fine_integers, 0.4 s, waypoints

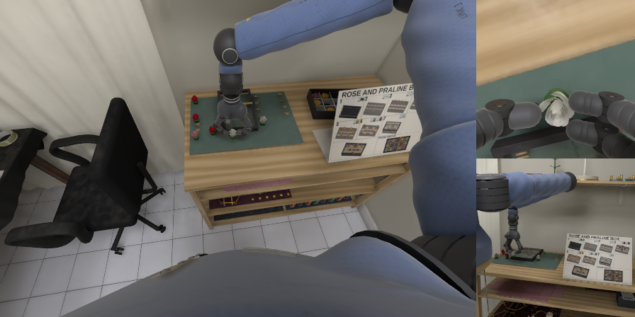R 669 -45 86, 0 0 -100, 33 94 0, 24, tips 0 -25 159, 15 21 160, -15 22 160. Base. Head -6 57. Camera 127 -11 715, 54 -5 -84, -10 -99 0
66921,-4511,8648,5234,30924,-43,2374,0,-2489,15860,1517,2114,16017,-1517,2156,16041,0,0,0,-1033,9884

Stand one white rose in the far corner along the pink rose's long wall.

72114,-19428,10162,2176,31405,-616,894,0,-2061,15674,1517,1798,15850,-1517,1815,15914,-3,0,0,-1013,9883
